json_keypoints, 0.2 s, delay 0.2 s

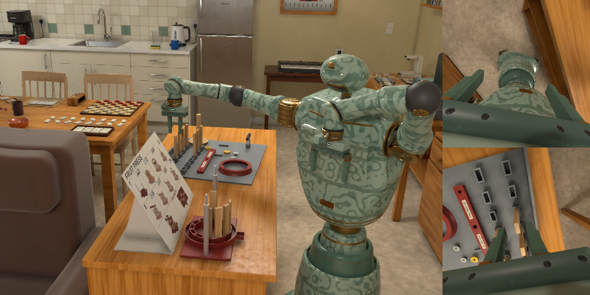R 268 -755 161, 1 1 -100, 55 -84 0, 34. L 287 72 227, 0 0 -100, 0 -100 0, 110. Base. Camera 1534 828 832, -66 -67 -35, -72 70 2
{"right": {"points": [266.3, -755.5, 281.2, 252.7, -732.0, 161.2, 282.5, -777.4, 161.3]}, "left": {"points": [287.6, 72.1, 346.6, 287.4, 7.3, 226.5, 287.2, 137.3, 226.6]}, "base": [0.0, 0.0, 0.000]}

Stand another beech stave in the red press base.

{"right": {"points": [266.0, -757.2, 239.9, 252.4, -734.8, 119.6, 282.1, -780.2, 120.1]}, "left": {"points": [287.9, 72.2, 346.4, 287.7, 7.4, 226.3, 287.5, 137.4, 226.6]}}
